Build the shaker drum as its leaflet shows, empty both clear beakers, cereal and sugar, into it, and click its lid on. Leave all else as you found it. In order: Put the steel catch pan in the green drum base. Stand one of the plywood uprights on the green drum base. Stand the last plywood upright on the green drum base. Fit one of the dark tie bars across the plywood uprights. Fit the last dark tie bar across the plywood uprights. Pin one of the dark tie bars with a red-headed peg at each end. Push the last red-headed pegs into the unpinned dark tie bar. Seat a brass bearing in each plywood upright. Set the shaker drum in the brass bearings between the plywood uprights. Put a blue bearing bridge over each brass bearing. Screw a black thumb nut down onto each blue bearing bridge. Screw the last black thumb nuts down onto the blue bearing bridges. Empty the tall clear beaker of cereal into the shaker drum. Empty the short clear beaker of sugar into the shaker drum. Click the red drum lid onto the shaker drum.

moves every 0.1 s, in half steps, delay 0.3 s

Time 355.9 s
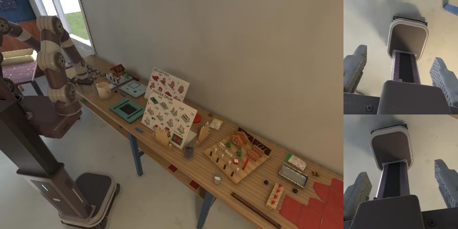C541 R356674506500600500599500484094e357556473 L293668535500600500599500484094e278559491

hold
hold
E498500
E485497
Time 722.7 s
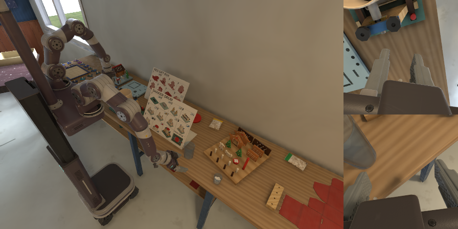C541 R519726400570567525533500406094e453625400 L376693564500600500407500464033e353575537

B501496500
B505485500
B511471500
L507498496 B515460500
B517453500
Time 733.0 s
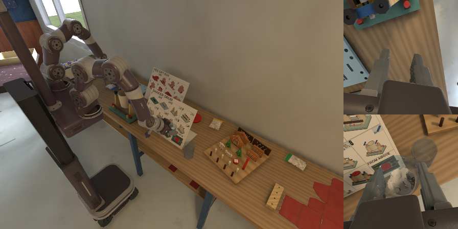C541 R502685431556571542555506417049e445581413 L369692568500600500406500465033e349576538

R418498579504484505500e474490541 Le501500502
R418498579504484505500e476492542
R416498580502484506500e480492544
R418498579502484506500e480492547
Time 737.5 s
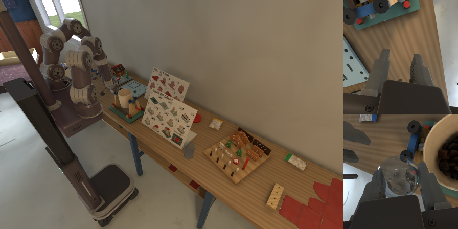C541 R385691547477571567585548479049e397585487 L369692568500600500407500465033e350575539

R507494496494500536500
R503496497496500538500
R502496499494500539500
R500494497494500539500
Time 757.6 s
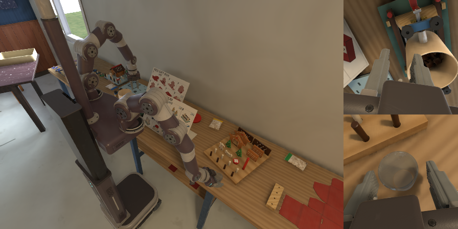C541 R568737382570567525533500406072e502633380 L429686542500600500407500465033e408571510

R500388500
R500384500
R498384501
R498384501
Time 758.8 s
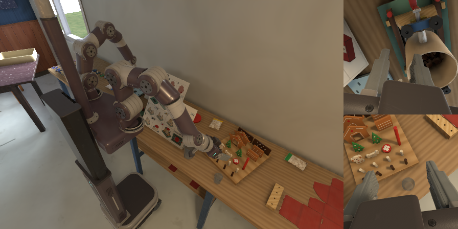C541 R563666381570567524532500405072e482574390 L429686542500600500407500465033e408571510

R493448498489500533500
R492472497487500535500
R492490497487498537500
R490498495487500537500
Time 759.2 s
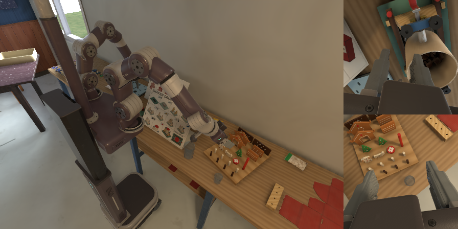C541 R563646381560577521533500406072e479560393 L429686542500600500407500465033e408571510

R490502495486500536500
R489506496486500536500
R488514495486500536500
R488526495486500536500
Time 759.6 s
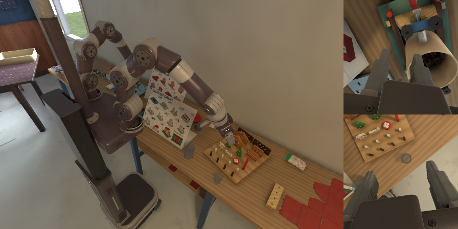C541 R561645380540590515533501406072e483558394 L429686542500600500407500465033e408571510

R489554496489500533500
R490582498489500528500
R493600498493500517500
R494606500
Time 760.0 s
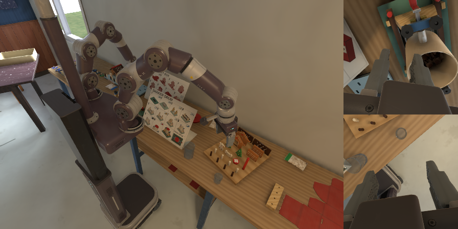C541 R559649379511599504533500406072e496563394 L429686542500600500407500465033e408571510

R494608500500500500500
R494608500
R497608500
R497608500
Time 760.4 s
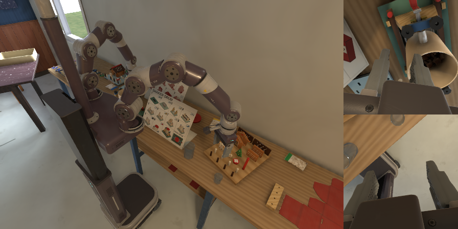C541 R559672379499600500533500406072e507575392 L429686542500600500407500465033e408571510

R497608500
R497606500
R497600500
R494588500e529564491 Le499500498
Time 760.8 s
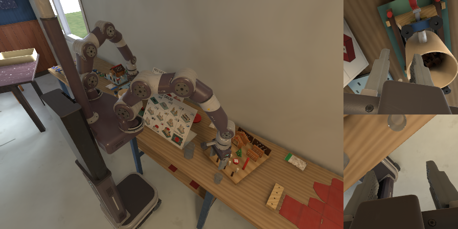C541 R558697379499600500533500406072e516590390 L429686542500600500407500465033e408571510

R496564498
R499540498
R498518501
hold
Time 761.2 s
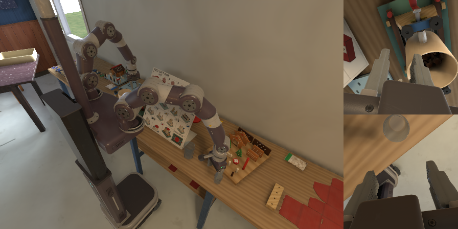C541 R558718379499600500533501406072e522604388 L429686542500600500407500465033e407571510

R499496498
hold
B500499500
R497498500 B500492500
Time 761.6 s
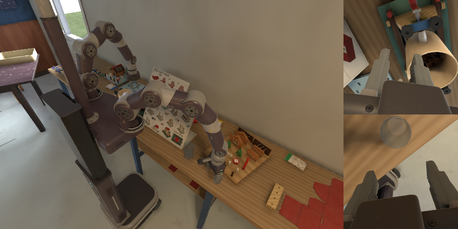C541 R558722379500600500533500406072e522606388 L429686542500600500407500465033e408571510

B501481501
B501476501
B501481500
B504492500
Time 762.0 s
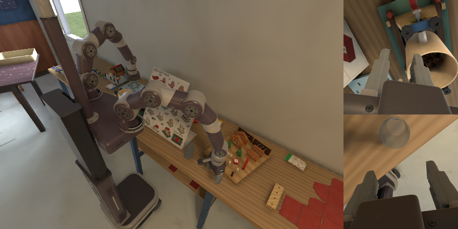C541 R559721378500600500533500406072e523606387 L430686542500600500407500465033e409571509

B514499500
B528502500
B540501500
B546501500
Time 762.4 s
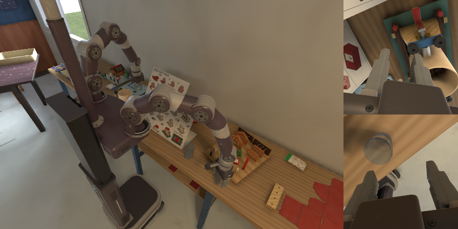C541 R567723372500600501533501406072e530606383 L438686535499600500407499464033e415571505

B547500499
B540499499
B528499500
B512500500
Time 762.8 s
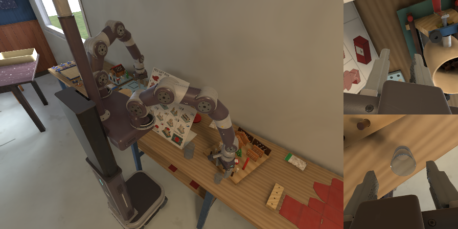C541 R577721389500600500533500406072e543606399 L448687552500600499407500464033e428571521

hold
hold
hold
hold
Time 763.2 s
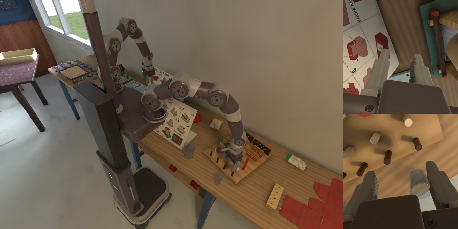C541 R585722396500600500533500406072e547605404 L455687559500600499406499465033e432571526

hold
hold
hold
hold
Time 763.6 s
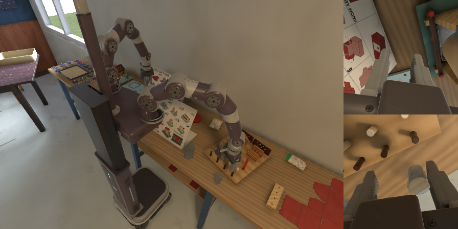C541 R583722394500600500533500406072e548606404 L454686558500600500406500465033e433571526

hold
R498476501
R498452510
R491434532
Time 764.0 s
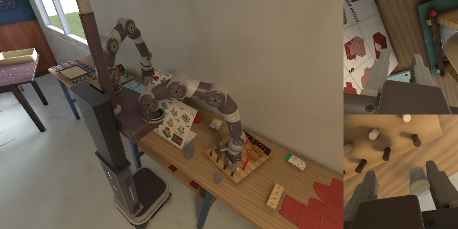C541 R584722395500600500533500406072e548606404 L454686558500600500406500465033e433571526

R482430555500500500497
R474450580
R469476598
R470494603
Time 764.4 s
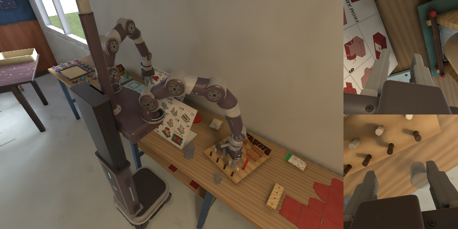C541 R583711399501600500533499406069e544594409 L455686558500600500407500465033e433571526

R471498607501500502497
R471498607
R468500607
R465498607
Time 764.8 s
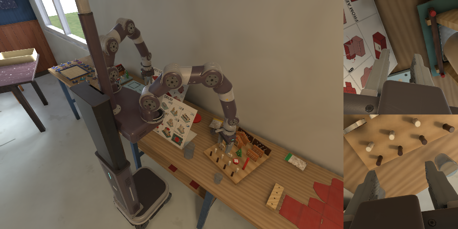C541 R577707420501600499533499406066e542589424 L454686558500600500406500465033e433571526

R468498607501500502497
R468500607
R468500607
R468500607
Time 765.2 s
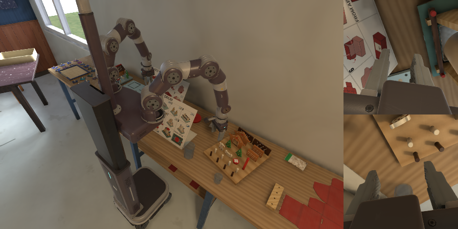C541 R572706441500600499533499406066e540588435 L455686558500600500406500465033e433571526

R469500606502500499497
R469498608
R469498608
R469500606
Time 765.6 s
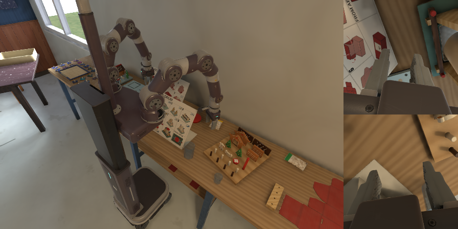C541 R565707467500600499533499406060e534589454 L454686558500600500406500465033e433571526

R469500606503498500497
R468500607
R469500608
R468500607
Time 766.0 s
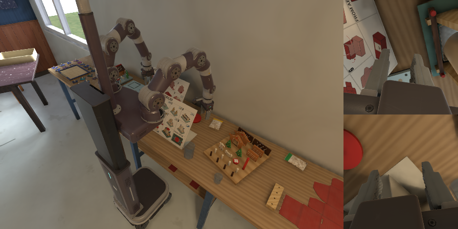C541 R559706487501600499533499405060e529591465 L454686559500600500406500465033e433571526

R471506601501500502497
R475534582
R481566561
R491584532
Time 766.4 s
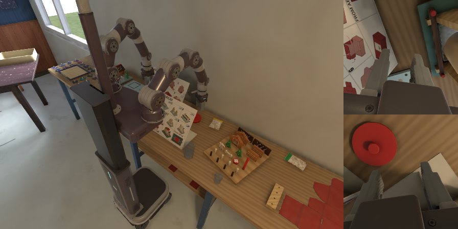C541 R552707513501600499533499406054e522599479 L454686559500600500406500465033e433571526

R497584508
R497568497
R497544497
R497520497
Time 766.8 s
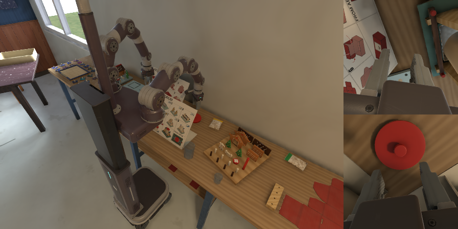C541 R549721524500600499533499406054e521616486 L454686559500600500406500465033e433571526

hold
hold
hold
hold
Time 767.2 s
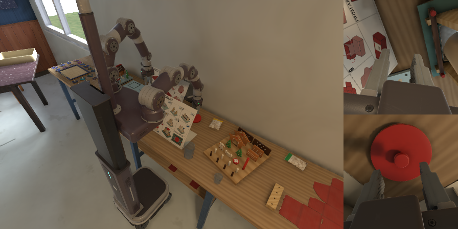C541 R549729524500600500533500406054e522621486 L454686559500600500407500465033e433571526

hold
R502500496
hold
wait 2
R497518497
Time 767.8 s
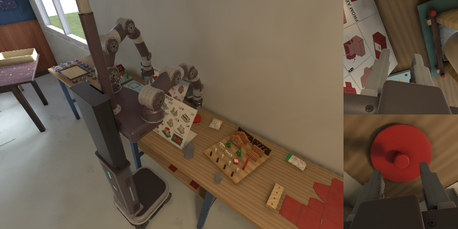C541 R550729524500600500533500406054e522622486 L454686559500600500406500465033e433571526

R495540497502500499500
R495554497
R497554497
R499542496
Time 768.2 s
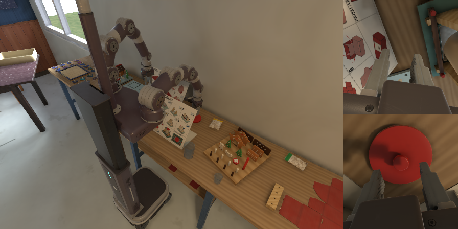C541 R549734524500600500533500406054e522626486 L454686559500600500406500465033e433571526

R499528496
R499514498
R499502498
hold
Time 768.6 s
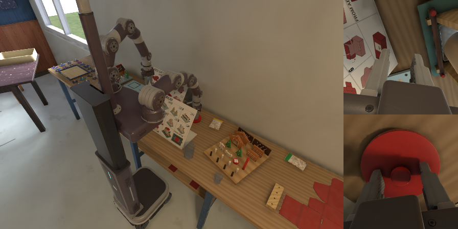C541 R549744524500600500533500406054e522635485 L454686559500600500406500465033e433571526

R499498498500500500460
R499498498500500500460
R499498498500500500460
R497498497500500500490
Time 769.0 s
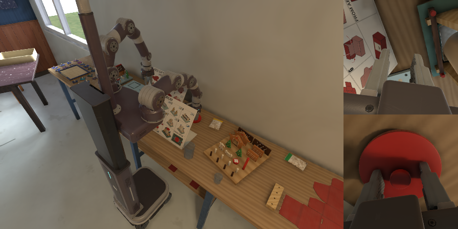C541 R549744524500600500533500406054e521636485 L454686559500600500406500465033e433571526

R499498498500500500490
R500498497500500500490
hold
hold
hold
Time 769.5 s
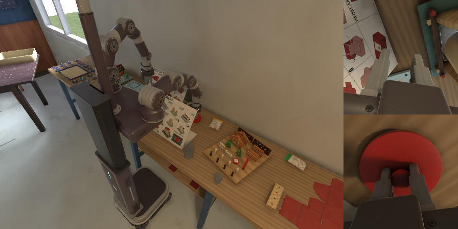C541 R549744524500600500533500406026e521636485 L454686559500600500406500465033e433571526

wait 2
R499476498
R499450498
R497420500
R490400498
R473394497
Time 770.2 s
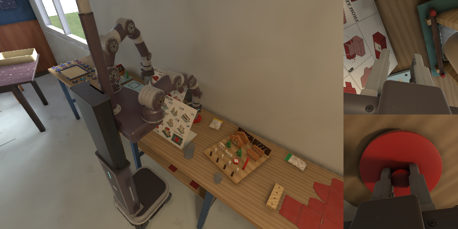C541 R549743524500600500533500406026e522634486 L454686559500600500406500465033e433571526

R456398495500500500500
R445402494
R437406494
R435408495500502500500
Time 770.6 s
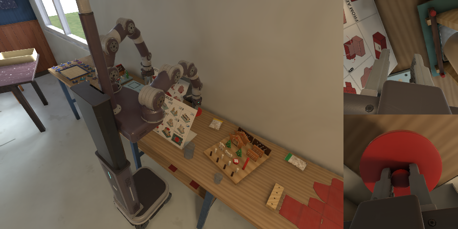C541 R545721523501600501533501406026e518608485 L454686559500600500407500465033e433571526

R435408495
R434408494
R434408494
R434408494500500500500
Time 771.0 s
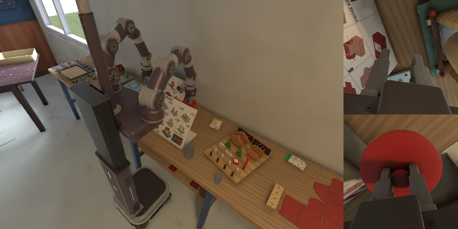C541 R532700523502600502533501405026e508588482 L454686559500600500406500465033e433571526

R435408495
R439414494
R445424495
R459444496500500500500
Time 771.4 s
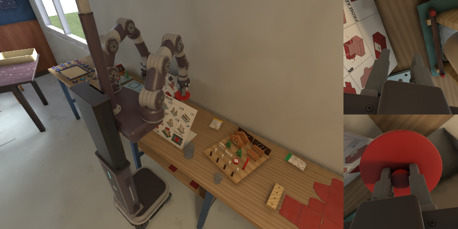C541 R519683522503600502532501405026e499576476 L454686559500600500406500465033e433571526

R475464495
R487482498
hold
hold
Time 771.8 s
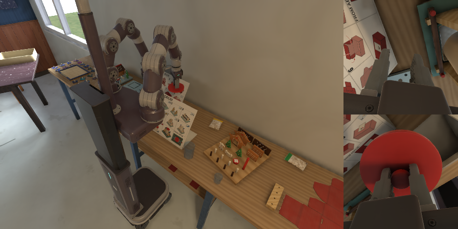C541 R507667521503600503533502405026e490565469 L454686559500600500406500465033e433571526

R500498497
B499500500
B491500500
B476500501
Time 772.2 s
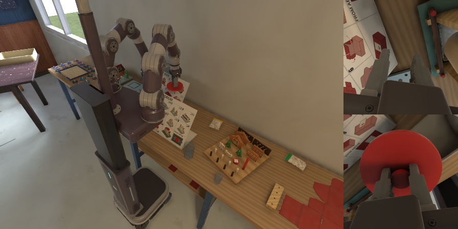C541 R507666521503600502532501405026e490565468 L454686559500600500406500465033e433571526

B461500502
B452500503
B451499503
B457499502
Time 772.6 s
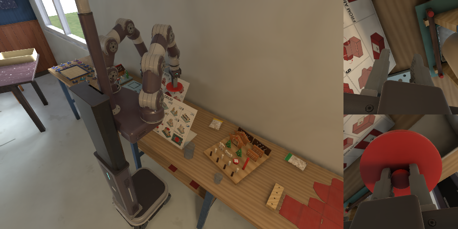C541 R503667517502600502533501405026e483564461 L451687555500600499407499464033e426571518

B470500501
B486501501
B499505500
B502514500
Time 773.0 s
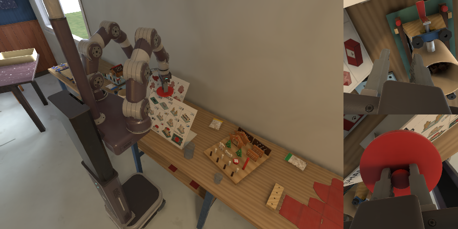C541 R488665501504600503533502406026e474564450 L436685538501600500407501464033e416571507

B501526500
B500537500
B500546500
B499552500
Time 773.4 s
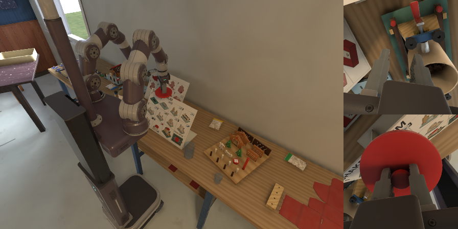C541 R487666502502600503533502406026e470565450 L434686539499600500407499464033e412572507

B499558500
B500562499
B501563499
B501561500
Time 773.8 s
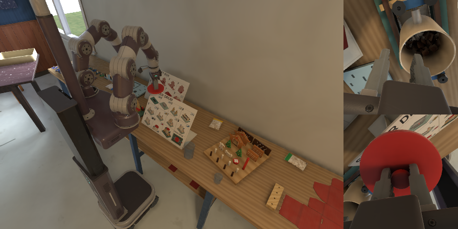C541 R468665516503600503533502406026e450565466 L415686553500600500407500464033e392571523

B500558500
R499496493 B500553500
B500545500
R505498493501500502500 B500538500
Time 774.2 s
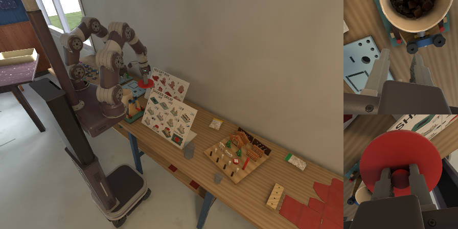C541 R448666534503600502533501406026e429565483 L395687572500600499407500464033e372571540

R506500495 B500527500
B500516500
hold
hold
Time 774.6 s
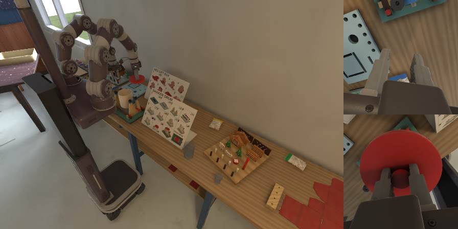C541 R434666545503600503533502406026e419564492 L381686583500600499407500464033e361571549

hold
hold
hold
hold
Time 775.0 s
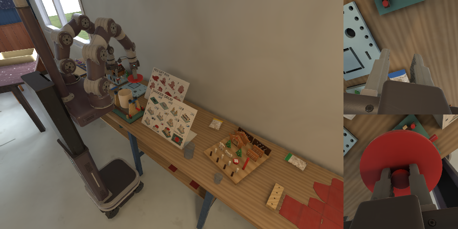C541 R432666547502600503533502406026e416564495 L379686585500600500407500464033e358571552

hold
hold
hold
R491510492500496500500 L498506486495494497496
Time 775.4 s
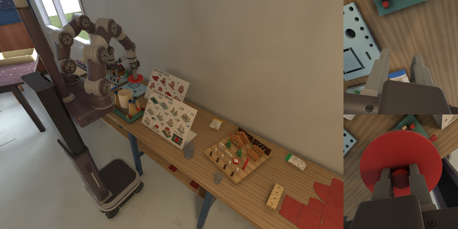C541 R431666548503600503533502406026e415565495 L379686585500600499407500464033e358571552

R477524491498490501500 L495518478491486492488
R460540487497484503500 L490528467484476487500
R449554483497480503500 L488536458479470484491
R443562480497476503500 L487540454476468484500
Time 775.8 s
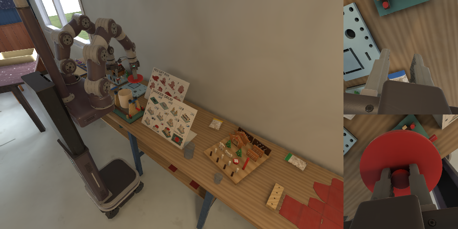C541 R431667547503600503534502406026e415565495 L379687584501600498407500462031e357572553

R445562478498476504500 L488540452474466482495
R456558482500482503500 L491542450476466481500
R471552488500488503500 L495542451477468483495
R485540492 L505538456484476487500
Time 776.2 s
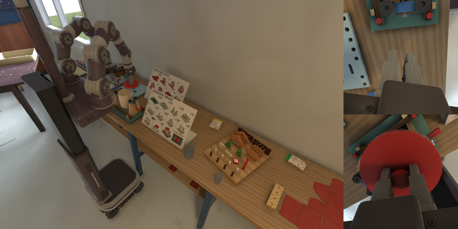C541 R421678545501600500548500412026e412569499 L376695576513598485417502444012e355576557

R496526495500498500500 L515534461491484492500
R502512496 L519526470495492497500
L517518477
L510508487
